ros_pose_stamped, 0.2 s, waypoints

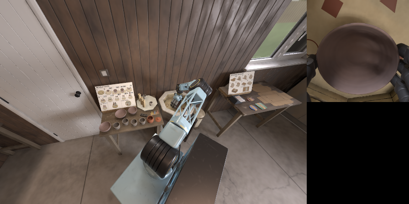R 314 -789 34, 2 -1 -100, 17 98 -1, 136, tips 0 -82 176, 30 73 179, 0 78 178, -30 72 179. Base. Head -52 46. Camera -10 138 1032, 42 -55 -72, -79 -61 0
pose: {position: {x: 0.3141, y: -0.7895, z: 0.0339}, orientation: {x: 0.088, y: 0.996, z: -0.006, w: 0.009}}
gripper: {position: 0.1364}
thumb: {thumb_x: 0.0000, thumb_y: -0.0816, thumb_z: 0.1761}
index: {index_x: 0.0303, index_y: 0.0728, index_z: 0.1787}
middle: {middle_x: 0.0000, middle_y: 0.0780, middle_z: 0.1779}
ring: {ring_x: -0.0303, ring_y: 0.0724, ring_z: 0.1790}
base: {forward: 0.0000, left: 0.0000, turn_left: 0.000}
head: {pan: -0.913, tilt: 0.803}

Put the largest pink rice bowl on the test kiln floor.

pose: {position: {x: 0.3141, y: -0.7899, z: 0.0220}, orientation: {x: 0.088, y: 0.996, z: -0.009, w: 0.010}}
gripper: {position: 0.1214}
thumb: {thumb_x: 0.0000, thumb_y: -0.0741, thumb_z: 0.1777}
index: {index_x: 0.0303, index_y: 0.0713, index_z: 0.1789}
middle: {middle_x: 0.0000, middle_y: 0.0690, middle_z: 0.1797}
ring: {ring_x: -0.0303, ring_y: 0.0707, ring_z: 0.1792}
